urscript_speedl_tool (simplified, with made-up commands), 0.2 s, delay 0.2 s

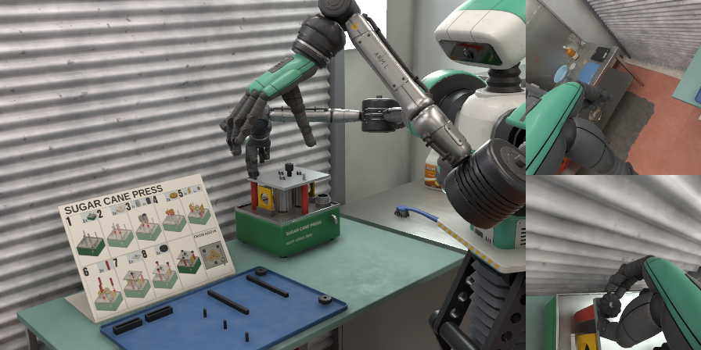R -48 512 1897, 0 100 0, -14 0 99, 35, tips 15 22 124, 24 72 125, 6 72 125, -10 40 65, -21 39 59. L 7 213 964, 0 100 0, 98 0 19, 96, tips 15 12 123, 21 -106 124, 4 -106 125, -13 -107 122, -28 -104 102. Base. Camera 739, -1 26 96, 100 4 0

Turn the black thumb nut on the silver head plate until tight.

right: speedl(in_tool([-0.005, 0.004, 0.004, 0.00, 0.00, -1.05]), a=5)
right: rq_move(163)
right: set_thumb([0.000, 0.000, 0.000])
right: set_index([0.000, 0.000, 0.000])
right: set_middle([0.000, 0.000, 0.000])
right: set_ring([0.000, 0.000, 0.000])
right: set_little([0.000, 0.000, 0.000])
left: speedl(in_tool([0.000, 0.000, 0.000, 0.00, 0.00, 0.00]), a=5)
left: rq_move(0)
left: set_thumb([0.000, 0.000, 0.000])
left: set_index([0.000, 0.000, 0.000])
left: set_middle([0.000, 0.000, 0.000])
left: set_ring([0.000, 0.000, 0.000])
left: set_little([0.000, 0.000, 0.000])
set_base([0.000, 0.000, 0.00])
